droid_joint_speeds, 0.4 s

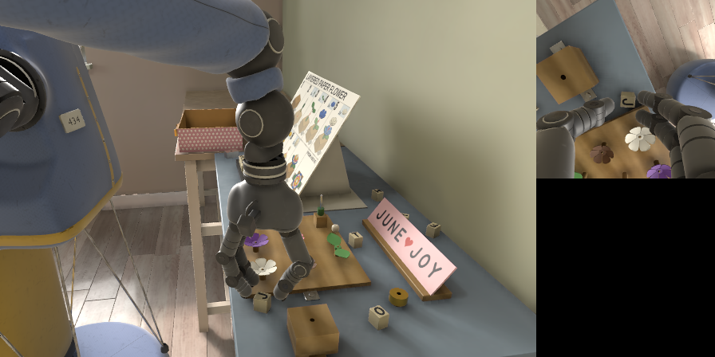R joints 138 58 -138 127 -73 16 -8, 581 -397 850, -1 0 -100, -93 36 1, 31, tips 0 -28 177, 15 26 178, -15 26 178. Torso joints 500. Camera 590 -907 1235, -1 93 -38, 100 1 0

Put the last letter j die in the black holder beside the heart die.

[-0.08, 0.01, 0.01, 0.00, 0.02, -0.07, 0.00, 0.80, 0.000, 0.000, 0.000, 0.000, 0.000, 0.000, 0.000, 0.000, 0.000, -0.001]
